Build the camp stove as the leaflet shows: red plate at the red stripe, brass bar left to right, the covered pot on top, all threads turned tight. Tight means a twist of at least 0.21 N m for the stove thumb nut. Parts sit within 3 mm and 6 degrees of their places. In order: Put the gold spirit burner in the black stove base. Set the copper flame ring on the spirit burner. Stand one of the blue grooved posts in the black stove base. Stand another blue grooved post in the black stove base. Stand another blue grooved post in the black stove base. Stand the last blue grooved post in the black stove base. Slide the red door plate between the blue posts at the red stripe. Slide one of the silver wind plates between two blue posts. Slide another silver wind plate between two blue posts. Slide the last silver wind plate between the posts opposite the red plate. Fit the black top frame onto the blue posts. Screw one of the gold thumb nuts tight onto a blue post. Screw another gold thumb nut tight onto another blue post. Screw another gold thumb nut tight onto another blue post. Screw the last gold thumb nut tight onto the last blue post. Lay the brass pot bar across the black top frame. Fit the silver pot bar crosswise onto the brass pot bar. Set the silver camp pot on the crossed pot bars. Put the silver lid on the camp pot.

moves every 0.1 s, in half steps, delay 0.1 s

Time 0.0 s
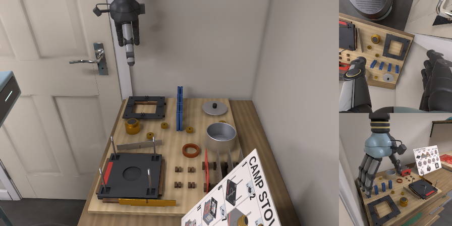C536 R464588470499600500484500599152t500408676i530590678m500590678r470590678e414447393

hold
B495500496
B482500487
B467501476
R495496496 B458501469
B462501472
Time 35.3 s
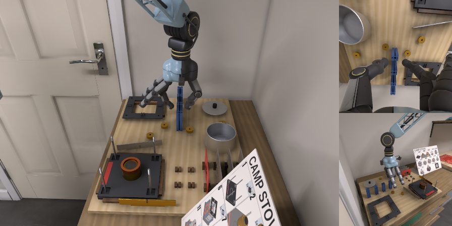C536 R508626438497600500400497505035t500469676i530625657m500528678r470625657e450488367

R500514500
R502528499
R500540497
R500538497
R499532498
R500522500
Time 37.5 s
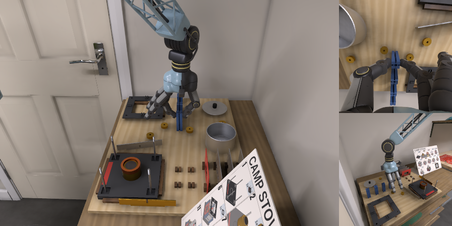C536 R508636438497600500400497505015t500480675i530612667m500518677r470612667e454494368

R500484500
R500458500i500496502r500496502
R494440479i500502499r500501499
R483440445i500502498r500502498
R476448415i500499500r500498501
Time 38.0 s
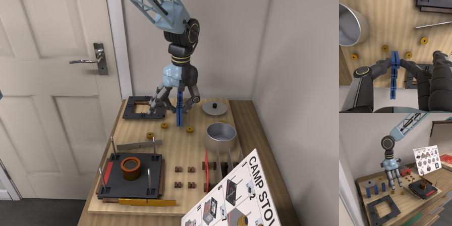C536 R508631438497600500400497505015t500480675i530604673m500518677r470603673e451489366

R471456402
R469462400i500495503r500495503
R470464397i500495503
R470464397
R470464397
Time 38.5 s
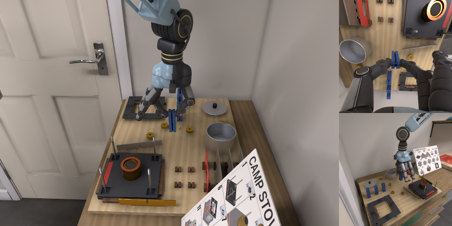C536 R500618413498600500400498505015t500480675i530601674m500518677r470601674e440475350

R468464399
R470464397
R470464397
R471464399498502501500
R471466399
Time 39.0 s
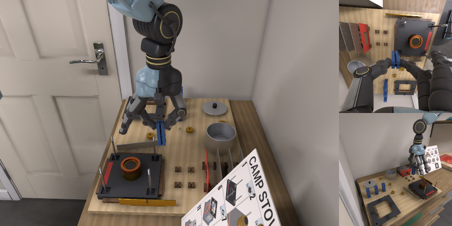C536 R492609387498600501400498505015t500480675i530599675m500518677r470601674e425463334

R469466400
R474484417
R484512447
R493526478
R500516493
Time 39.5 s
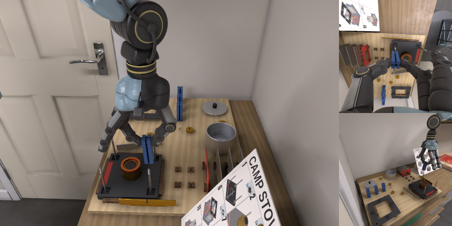C536 R485604365498600500400498506015t500480675i530599675m500518677r470601674e412457325

hold
hold
hold
hold
hold
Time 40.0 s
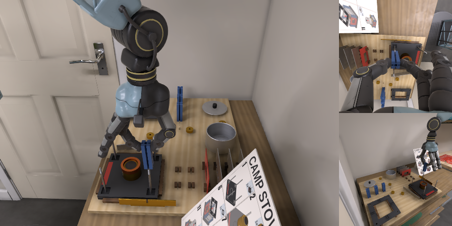C536 R485606364497600500400497506015t500480675i530599675m500518677r470601674e413457324

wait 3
R500502500501500502500
R502504499502500506500
R502506499502500506500
R502508499
R499510498
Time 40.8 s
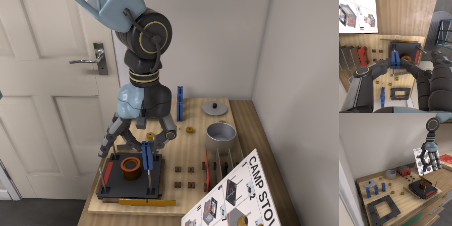C536 R485607364494600501400494506015t500480675i530599675m500518677r470601674e415459323

R500510500
R500510500
R500510500
R498510501
R500510500
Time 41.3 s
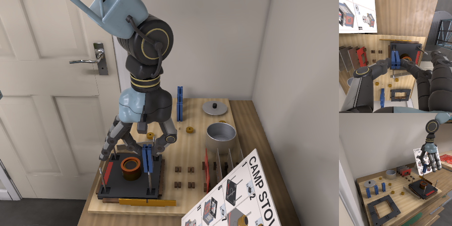C536 R485610364494600501400494505015t500480675i530599675m500518677r470601674e417460322

R500510500
R500510500
R500512500
R500512500
R500510500
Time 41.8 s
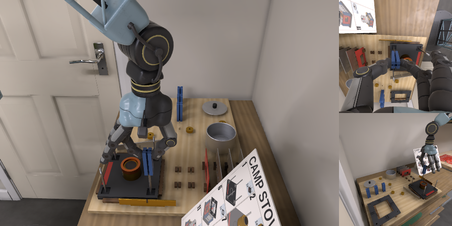C536 R485613364494600501400494506015t500480675i530599675m500518677r470601674e419462322

R498510501
R498508501
hold
hold
hold
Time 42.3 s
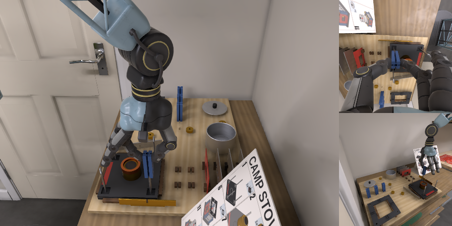C536 R485615364494600501400494505015t500480675i530599675m500518677r470601674e420463322

R500518500
R500538500
R500556500
R499560498
R498558501
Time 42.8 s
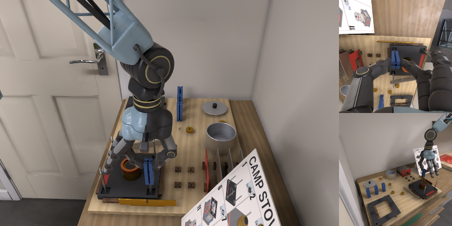C536 R485623364494600501400494506015t500480675i530599675m500518677r470601674e424466322

R500550500500500500500
R500534500
R499520498
R500512500
R500510500
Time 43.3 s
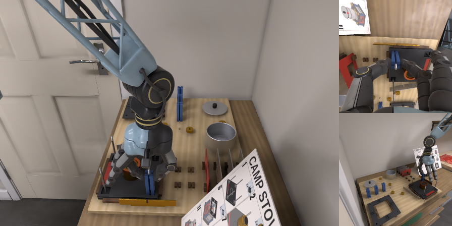C536 R485633364494600501400494505015t500480675i530599675m500518677r470601674e431473323

hold
hold
R500500500
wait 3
Rt500517493m500471486
Rt500507498m500487496
R500502500t500499500m500500501
Rm500501500
hold
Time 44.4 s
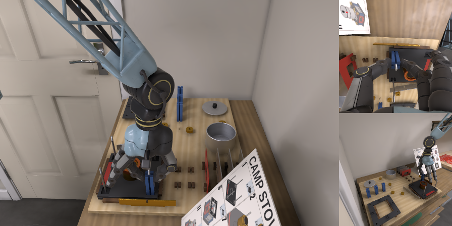C536 R485634364494600501400494506017t500479675i530599675m500519678r470601674e432473323

Rt500499500m500500499
Rt500498499m500501499
Rt500493500i500506497m500506500r500506497
Rt500491500i500514491m500508500r500514491
Rt500494501i500518488
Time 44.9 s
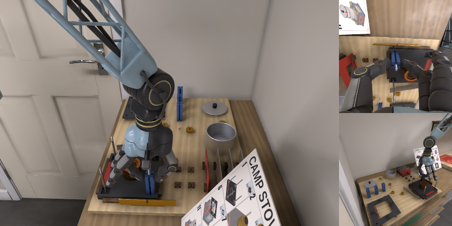C536 R485634364494600501400494506026t500474675i530603673m500524678r470605672e432473323

Ri500516488m500503500r500507495
Ri500512491r500514489
Ri500507494
Ri500504496r500508493
Ri500502498r500504496
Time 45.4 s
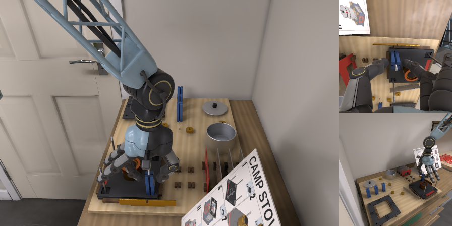C536 R485634364494600501400494506035t500469676i530623659m500528678r470622660e432473323

R500492500
R500480500i500501499
R500464500
R500452500
R500462500
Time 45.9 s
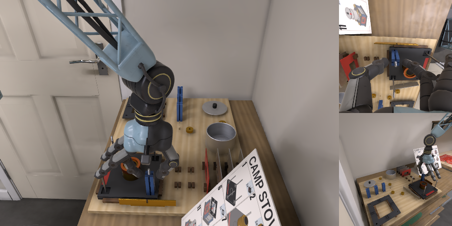C536 R485629364494600501400494505035t500469676i530624657m500528678r470624657e430471323

R499482498
hold
hold
R501476504
R504452515
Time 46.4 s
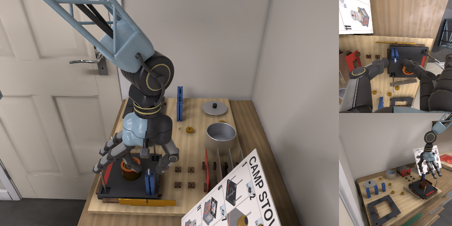C536 R485625364494600501400494505035t500469676i530624657m500528678r470624657e427468322

R510446543
R517462572
R524486595
R528504602
R526514603500500497500
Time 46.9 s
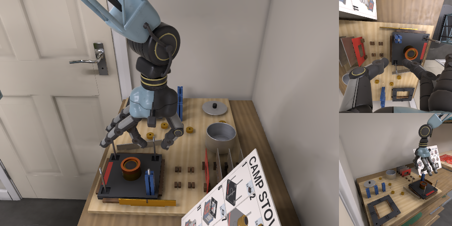C536 R489616380494600501400494506035t500469676i530624657m500528678r470624657e426466329

R527514605
R526514603
R526512603
R526514603
R526512603500500497500
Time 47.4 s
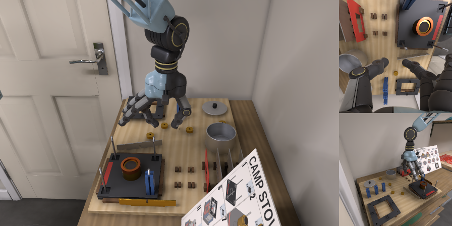C536 R496620406495600501400495506035t500469676i530624657m500528678r470624657e437473344

R526514603
R526512603
R526514603500500497500
R525514602
R525512602
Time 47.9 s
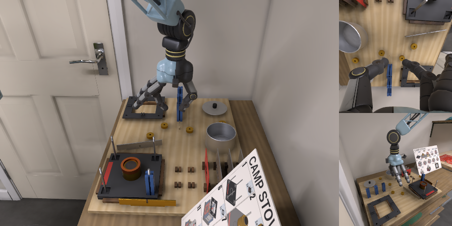C536 R503623430496600500400495506035t500469676i530624657m500528678r470624657e447482361

R524512597500498497500
R519510581
R512506556500500497500
R506502528
hold
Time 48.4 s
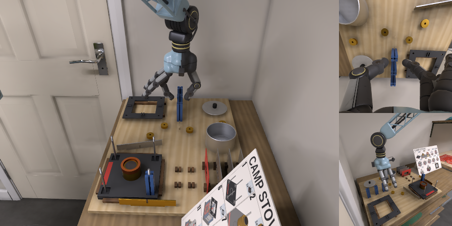C536 R509626453497600500400497506035t500469676i530624657m500528678r470624657e452492376

hold
R500500497
hold
hold
hold
R500514497
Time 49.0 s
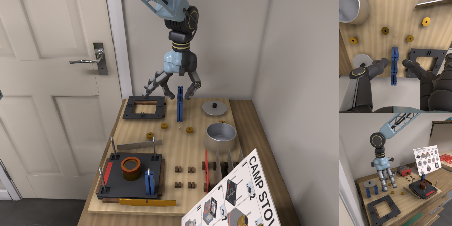C536 R509626453497600500400497506035t500469676i530624657m500528678r470624657e452492377

R502530496
R500542497
R500540500
R500530500
R500522500
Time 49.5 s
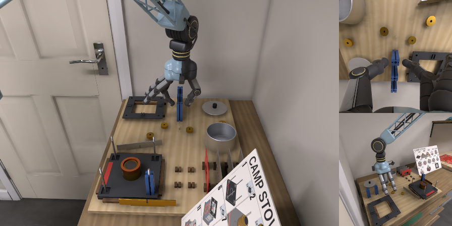C536 R509634453497600500400497506035t500469676i530624657m500528678r470624657e454496378

R499512498
hold
hold
Rt500501500m500499500
Rt500505500m500496500
Rt500508500m500492500
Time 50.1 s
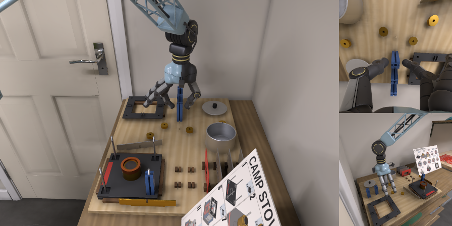C536 R509636452497600500400497506035t500470676i530624657m500528678r470624657e455498379

Rt500511500m500490500
Rt500511500m500489500
Rt500505499i500499501m500493498r500499501
Rt500511495i500495504m500481492r500494505
Rt500519491i500493506m500469484r500493506
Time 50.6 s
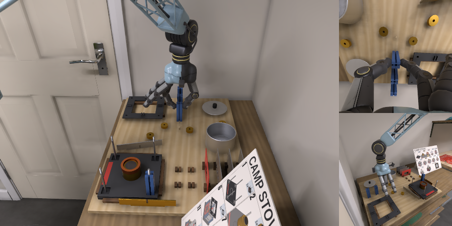C536 R509636453497600500400497506018t500479676i530624657m500520679r470624657e455498379

Rt500521490i500492506m500468484r500492506
Rt500522490i500492506m500467483r500492506
Ri500492506m500467484r500492506
Rt500521491i500492505r500492505
Ri500492505r500492505
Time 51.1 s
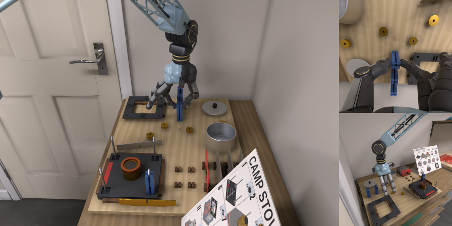C536 R509636452497600500400497506015t500480675i530613666m500519677r470613666e455498379

R500494500i500492505r500492505
R500472500i500492505r500492505
R497446492i500492504r500492504
R479438466i500492504r500493503
R459448433
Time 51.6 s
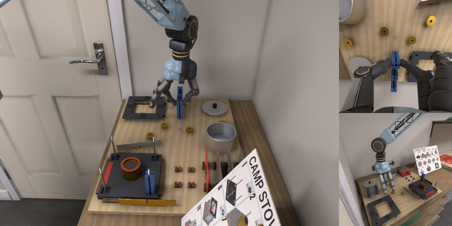C536 R509631452497600500400497506015t500480675i530601673m500519677r470600674e453495378

R446460413i500496502r500497502
R441466406
R441472406
R440472405
R440472405
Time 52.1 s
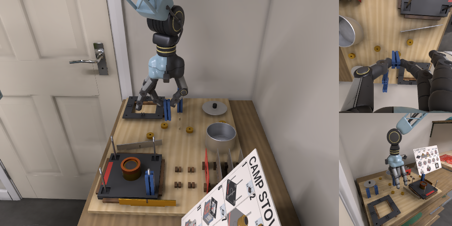C536 R497621434498600501400498505015t500480675i530595676m500519677r470596676e442477363

R440470405
R441472406
R441472406
R441472406500500503500
R441472406
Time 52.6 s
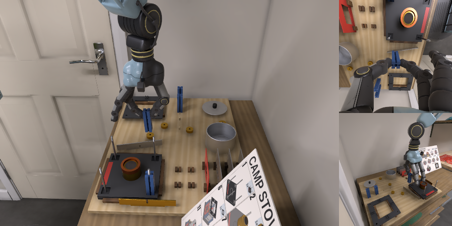C536 R480614408498600501400498505015t500480675i530595676m500519677r470595677e427462348

R441472406
R441472406
R441470406
R441472406
R441474409
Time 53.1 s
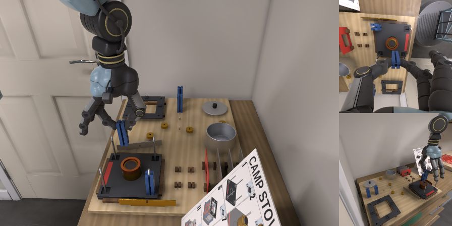C536 R465606384498600501400498505015t500480675i530595676m500519677r470595677e407450337

R445478414
R460500437
R478522464e498500494
R495526486e517506499
Re510504503
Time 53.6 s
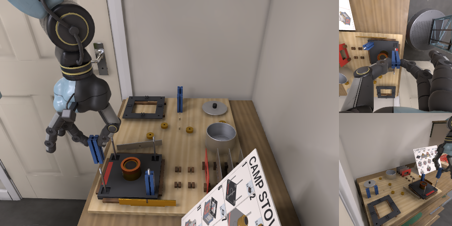C536 R453604366498600501400498505015t500480675i530595676m500519677r470595677e392444332

R497500500
hold
hold
hold
hold
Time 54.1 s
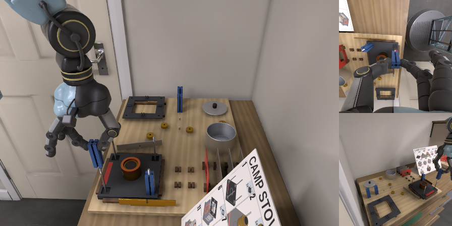C536 R453606366497600500400497505015t500480675i530595676m500519677r470595677e393444332

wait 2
R502500499501500502500
R502502499501500504500
R502506499501500504500
R502510499
R500510500
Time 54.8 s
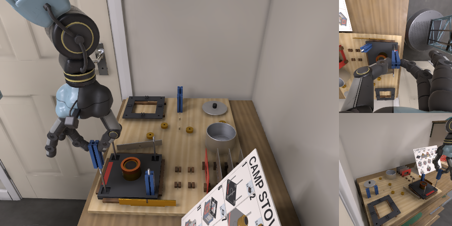C536 R453607366495600501400495505015t500480675i530595676m500519677r470595677e395446331

R500510500
R500510500
R500510500
R498510501
R498512501
